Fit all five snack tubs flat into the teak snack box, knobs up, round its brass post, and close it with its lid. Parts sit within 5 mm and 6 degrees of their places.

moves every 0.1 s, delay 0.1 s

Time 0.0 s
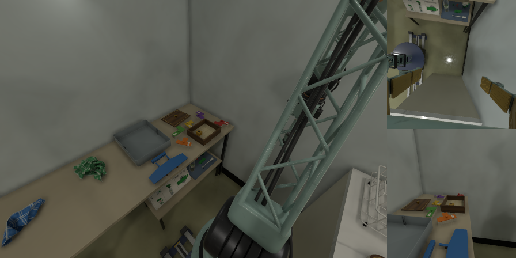C540 R632644401500600500571500571176e585468344

hold
B504500500
B513500500
B526500500
B539500500
B550500500
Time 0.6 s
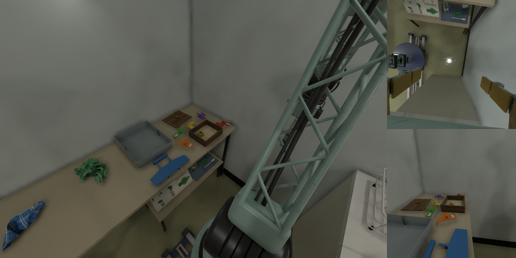C540 R632644401500600500571500571176e585468344

B557501500
B561501500
B561500500
B557500500
B550500500
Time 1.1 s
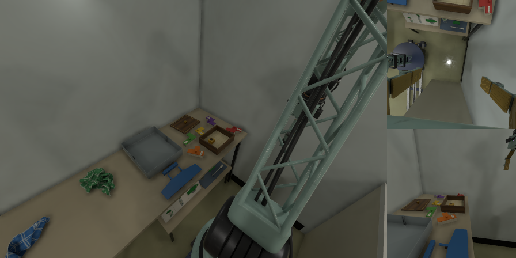C540 R632645401500600500571500571176e585468344

B541500500
B529500500
B515500500
hold
hold
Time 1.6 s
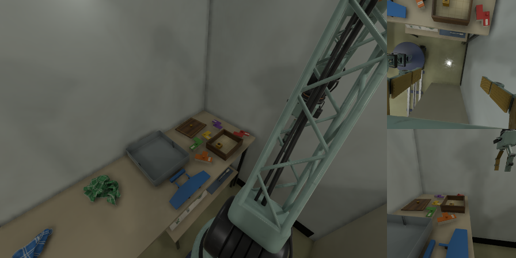C540 R632644401500600499571500571176e585468344

hold
hold
hold
R498500505500503500460
R496500513500506500460
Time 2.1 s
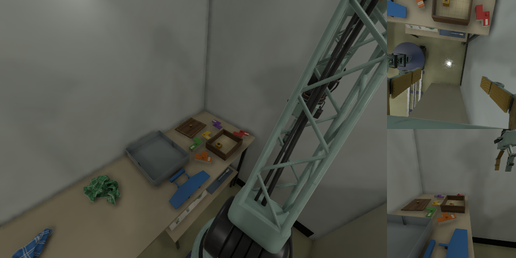C540 R632644402500600500572500570175e585468344

R491500527501513501460
R487500539502519501460
R483500551502524501460
R481500558503528501460
R480501561503530501460
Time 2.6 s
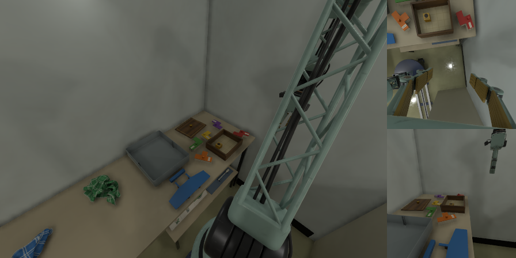C540 R625644423499600502592500539106e582472355

R480501562504530501460
R480506563505530501460
R480513563506530500464
R479528563506530500500
R479541563505530500500
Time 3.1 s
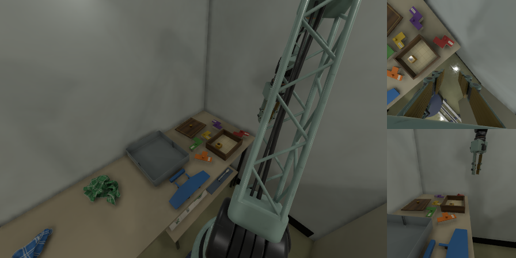C540 R615650455501600506599499484041e576484374

R481554562505530499500
R481561560506529498500
R481565555506527498500
R483566551506525498500
R487560540505519498500
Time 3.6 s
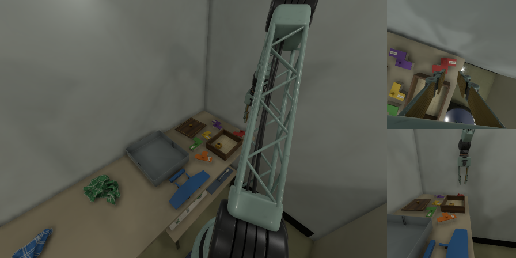C540 R605681485507600507578499437041e572512402

R492549526505512498500
R496533513504506499500
R499520505
R500509500
R501503499
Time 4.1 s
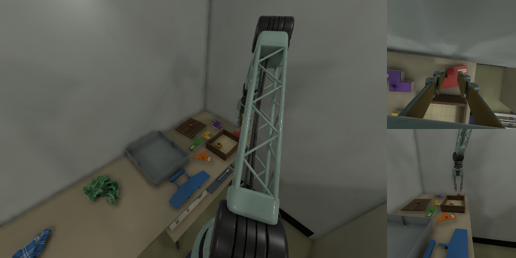C540 R602697492510599508570499428041e571525411

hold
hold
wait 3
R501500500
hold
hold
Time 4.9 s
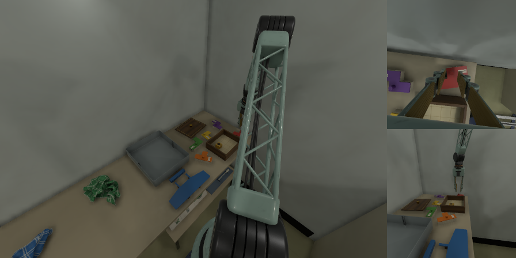C540 R603697492509599509570500429041e571524410

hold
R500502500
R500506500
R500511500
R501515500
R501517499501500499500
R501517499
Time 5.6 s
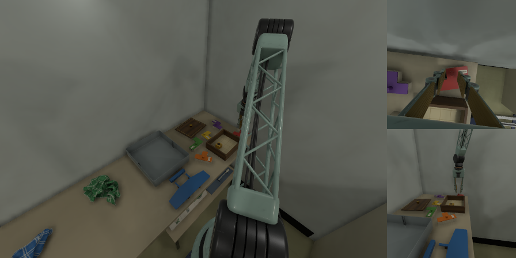C540 R603702492510599509570500429041e572528412

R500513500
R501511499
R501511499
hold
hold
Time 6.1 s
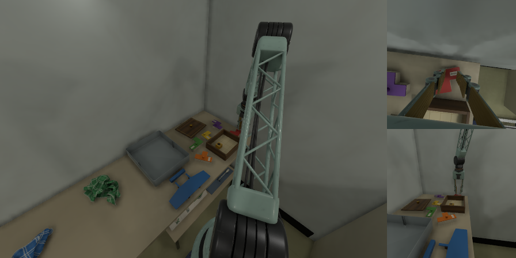C540 R603704493509599511570502429040e573529413

R502507498
R502503498
R502496498
R500488500
R495483503498499500500
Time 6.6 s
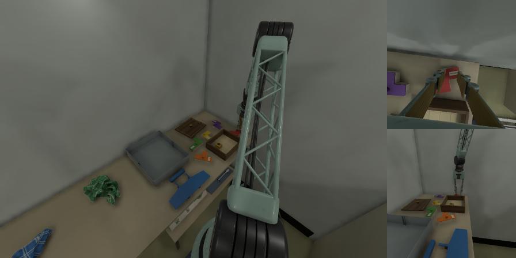C540 R603703492509599511570501429041e572527411

R490483506497498501500
R488490509497497502500
R486495509497497503500
R488499508497497503500
R492500505
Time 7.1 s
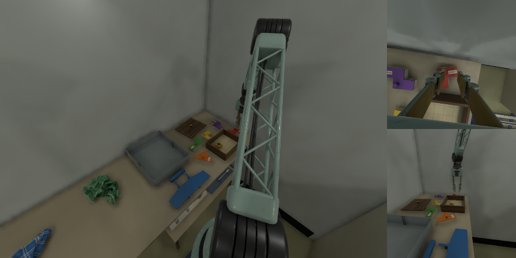C540 R597697496506600506573500432041e569528413

R496500502
hold
R500501500
hold
hold
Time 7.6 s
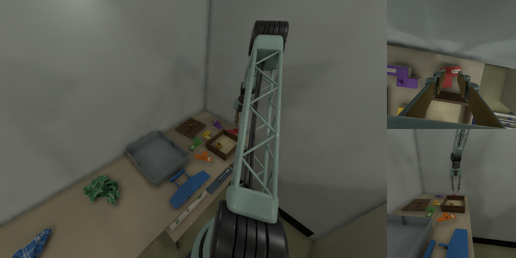C540 R596697496505600506574500433041e569528413

R498500501
R495500503
R491500506500501500500
R489502507500502500500
R491507506500502500500
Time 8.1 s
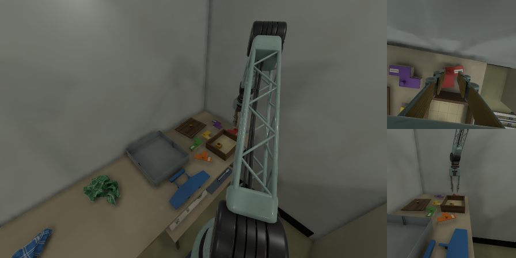C540 R592698499505600505573500431041e567529414

R494512504
R497518502
R499520501
R500517500
R500511500
